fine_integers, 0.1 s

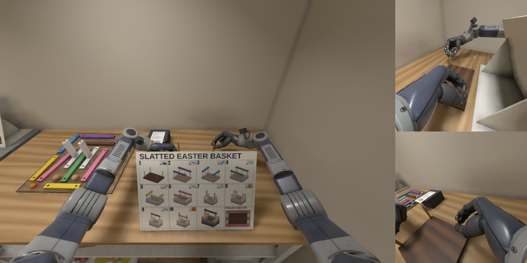R 703 -92 92, -11 78 -61, 97 21 11, 5, tips 16 35 124, 24 56 126, 6 56 125, -10 40 66, -22 39 60. L 574 104 92, -48 -48 -74, -59 80 -14, 4, tips 15 -36 125, 24 -55 126, 7 -54 126, -10 -40 66, -21 -39 60. Base. Head 0 37. Camera 122 0 632, 79 0 -61, 0 -100 0
70308,-9189,9180,-14340,-18842,-8221,544,1554,3532,12423,2389,5554,12600,592,5598,12525,-1006,4002,6623,-2161,3891,5968,57401,10387,9208,7023,-23477,4586,382,1549,-3572,12456,2405,-5500,12572,695,-5409,12622,-953,-4046,6643,-2072,-3902,5975,0,0,0,3,6517

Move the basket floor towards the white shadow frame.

70286,-9213,9167,-14340,-18841,-8218,0,1497,3926,12425,2377,5489,12483,591,5233,12519,-1011,3994,6616,-2126,3890,5953,57374,10386,9196,7021,-23478,4573,0,1599,-4427,12210,2388,-5252,12546,585,-5025,12415,-956,-4056,6541,-2135,-3898,5972,8,-18,-3,3,6517
